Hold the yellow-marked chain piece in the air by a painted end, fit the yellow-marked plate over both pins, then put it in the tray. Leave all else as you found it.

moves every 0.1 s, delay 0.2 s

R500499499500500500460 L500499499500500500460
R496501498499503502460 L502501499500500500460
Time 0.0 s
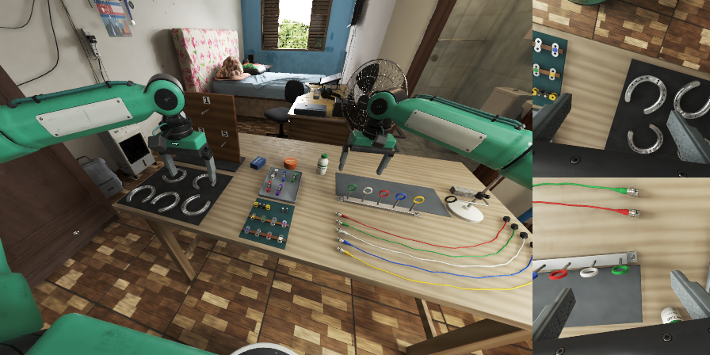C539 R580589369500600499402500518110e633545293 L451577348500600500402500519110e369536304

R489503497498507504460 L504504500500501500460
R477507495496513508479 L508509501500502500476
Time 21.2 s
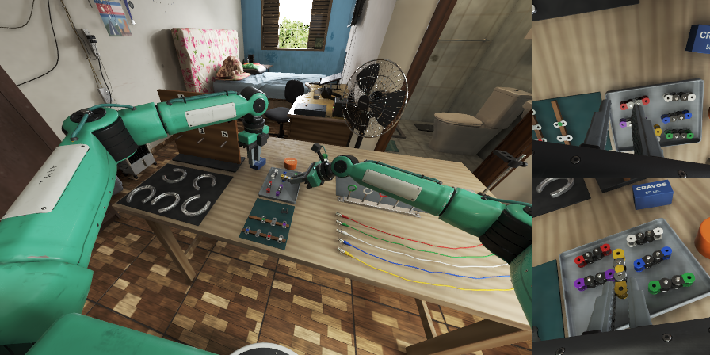C539 R527618389429560537547500588014e626575298 L487591388497600502557500582024e410541334

R500508499
hold
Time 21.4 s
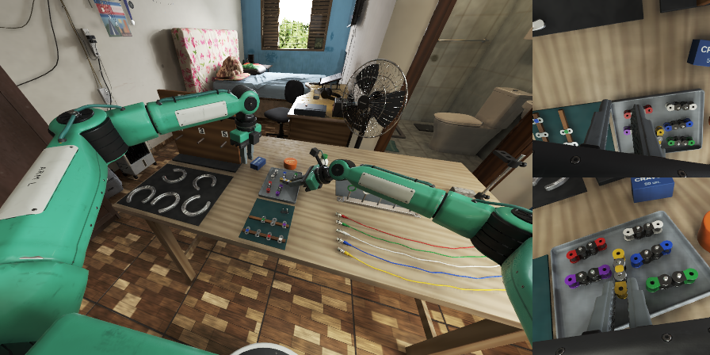C539 R527623389430560537547500588014e626577298 L484591389497600502557500582024e409541334

R500500499
hold
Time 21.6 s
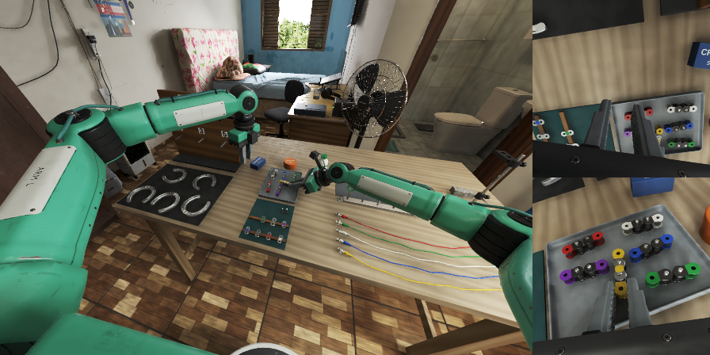C539 R526624389430560537547500588014e625578298 L484591389497600502557500582024e408541334

hold
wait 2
L501498499
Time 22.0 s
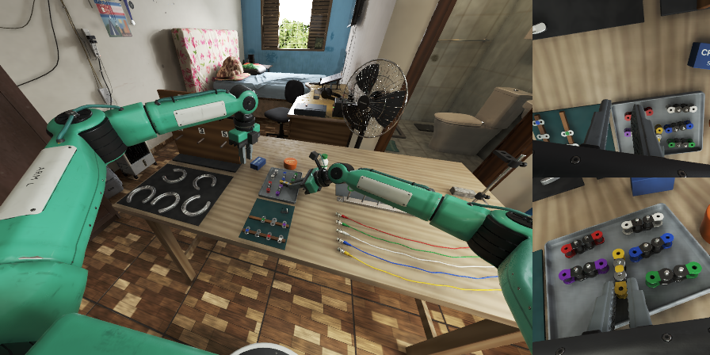C539 R527624390430560537547500588014e625578298 L484591389497600502557500582024e409541334

hold
hold
hold
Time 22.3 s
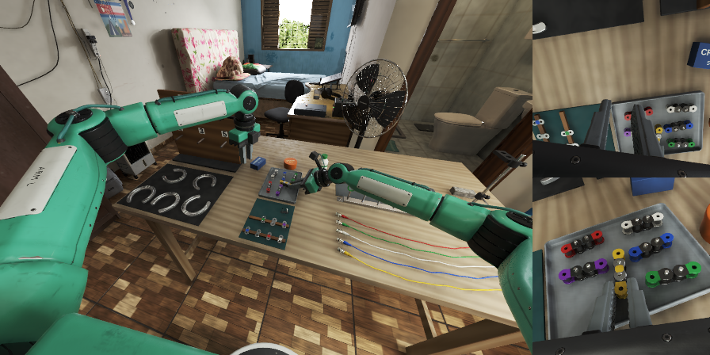C539 R527624390430560537547500588014e626578298 L484591389497600502557500582024e409541334

hold
R501500499
R501501499
R500501499
R499501498
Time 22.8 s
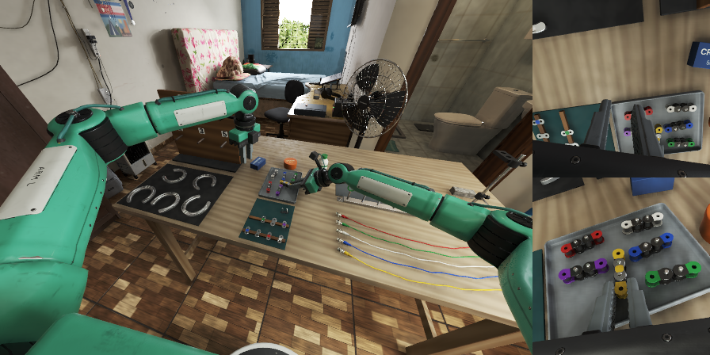C539 R527625390430560537547500588014e626578298 L484591389497600502557500582024e409541334

R500499499
R500499499
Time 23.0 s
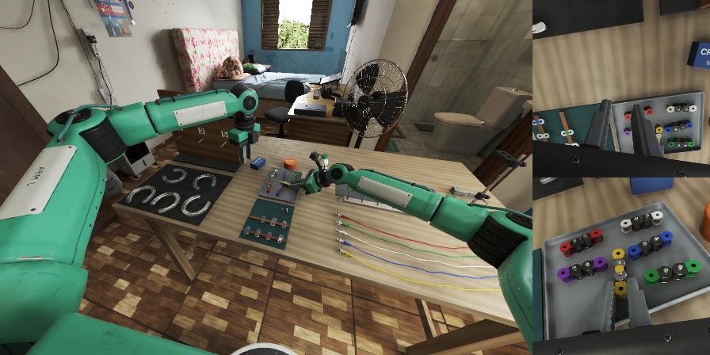C539 R527625390429560538547500588014e626578298 L484590389497600502557500582024e409541334

hold
hold
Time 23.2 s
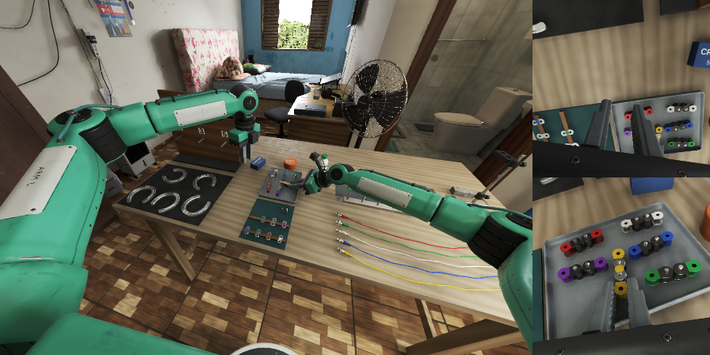C539 R527625390430560538547500588014e626578298 L484591389497600502557500582024e409541334

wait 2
R500499499500500500510
R500499499500500499508
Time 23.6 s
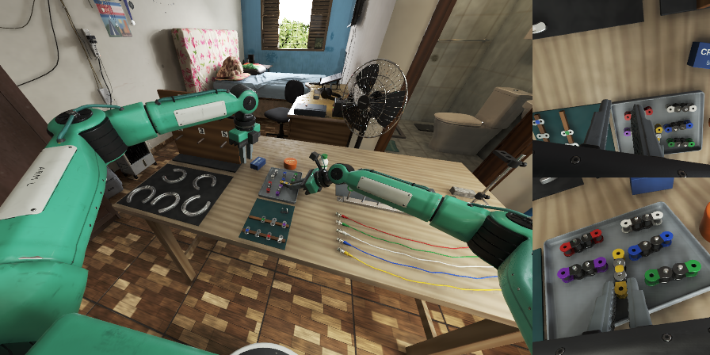C539 R527625390430560538547500588014e626578298 L484591389497600502557500582024e409541334

hold
R499499499500500500500
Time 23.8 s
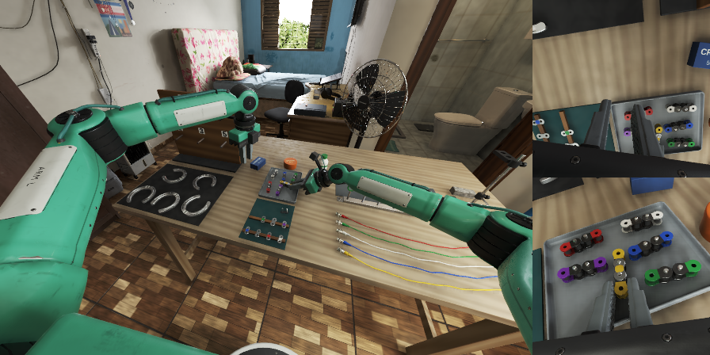C539 R527625390430561537547500588023e625578298 L484591389497600502557500582024e409541334

R500497499
R500490499
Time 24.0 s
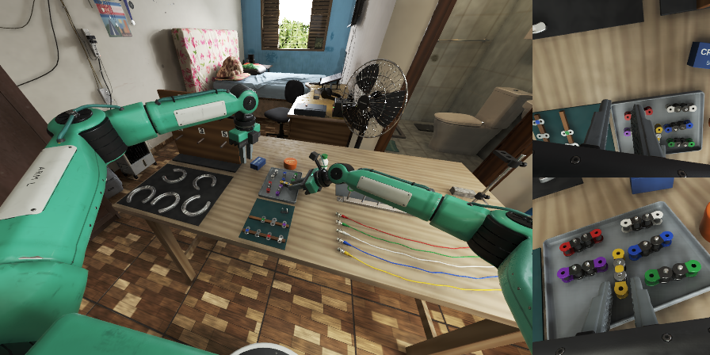C539 R527625390430561537547500588022e625578298 L484591389497600502557500582024e409541334

R502481498
R509468497
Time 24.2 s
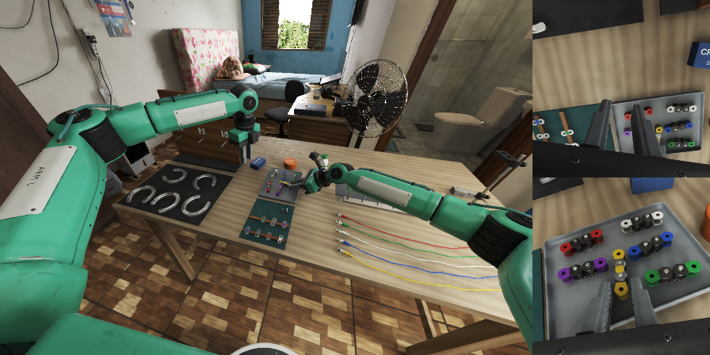C539 R527623390430561537547500588022e626577298 L484591389497600502557500582024e409541334

R516459495500500500538
R521460494
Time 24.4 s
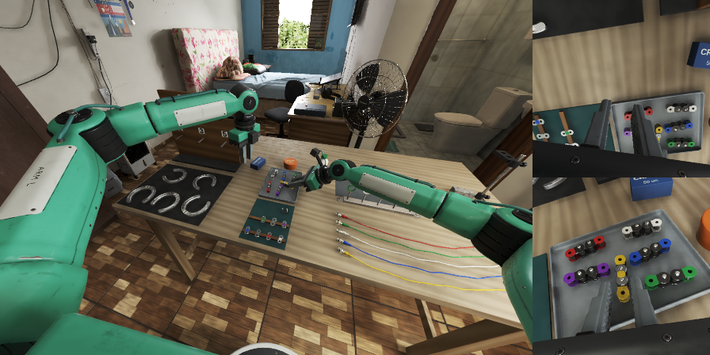C539 R528617389430561537547500588022e628574297 L484591389497600502557500582024e409541334

R520466495e511485493
R515477496e509489493
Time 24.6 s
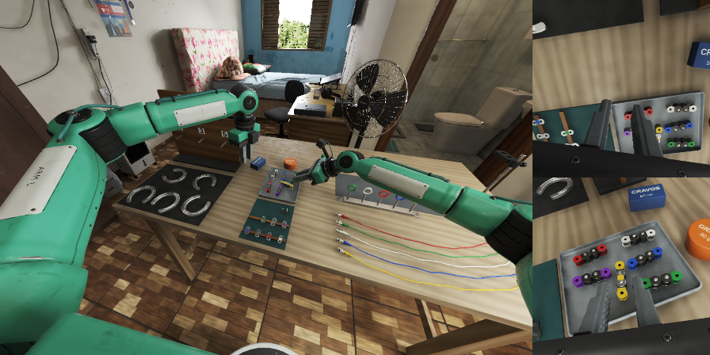C539 R533608388430561538547500588047e631570295 L484590389497600502557500582024e409541334

R509486497
R503493498
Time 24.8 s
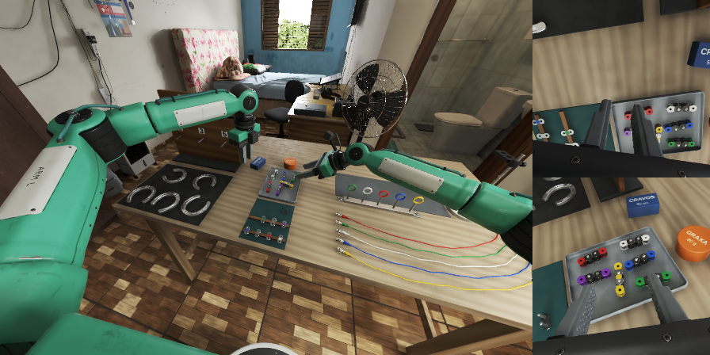C539 R537603388430561538547500588060e634567293 L484590389497600502557500582024e409541334

hold
hold
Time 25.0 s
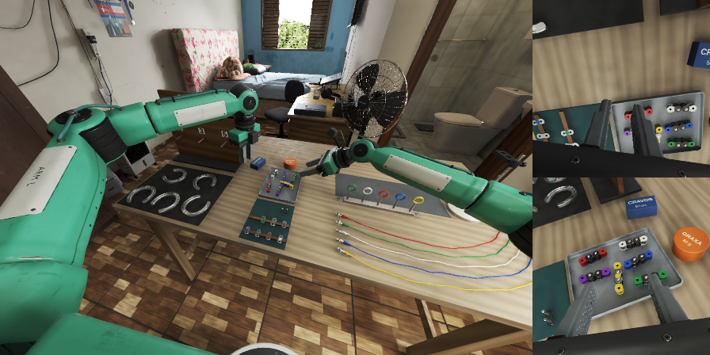C539 R538601387430561537547500588060e634566293 L484591389497600502557500582024e409541334

hold
R500499499
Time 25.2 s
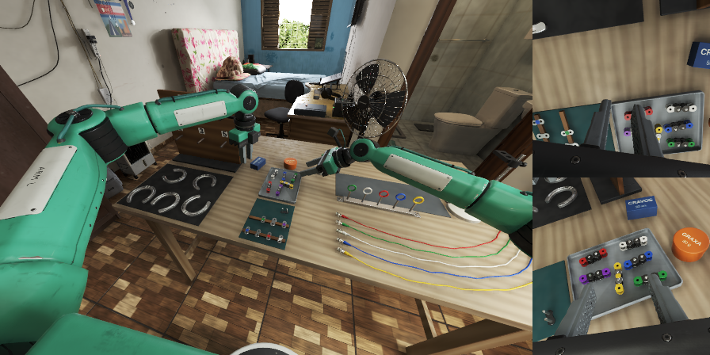C539 R538601387430561537547500588060e634566293 L484591389497600502557500582024e409541334

hold
hold
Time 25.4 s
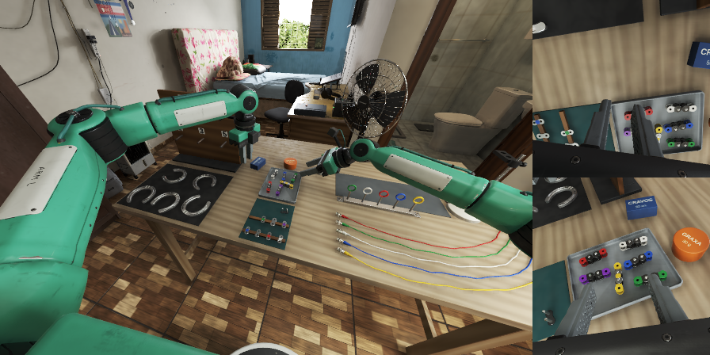C539 R538601387430561537547500588060e634566293 L484591389497600502557500582024e409541334

hold
hold
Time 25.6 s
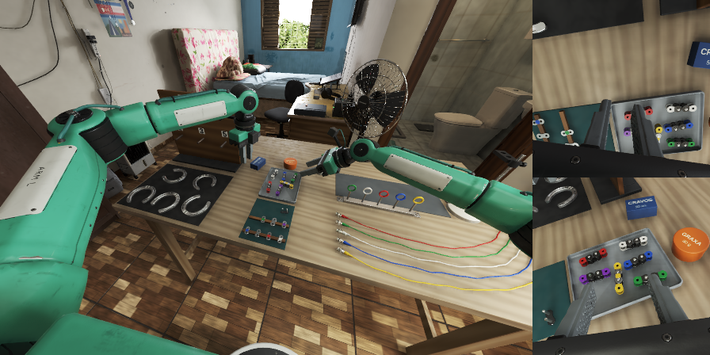C539 R538601387430561537547500588060e634566293 L484591389497600502557500582024e409541334

hold
hold
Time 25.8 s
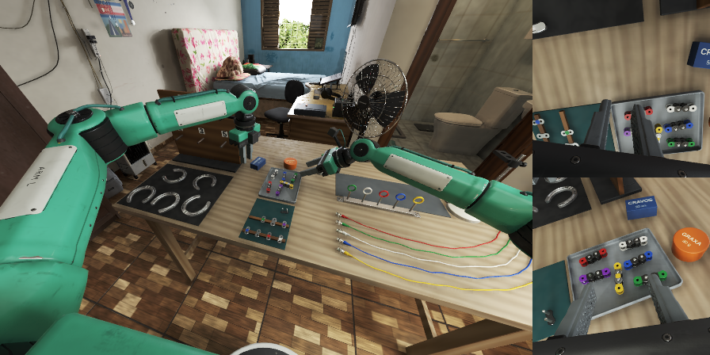C539 R538601387430561537547500588060e634566293 L484591389497600502557500582024e409541334

done
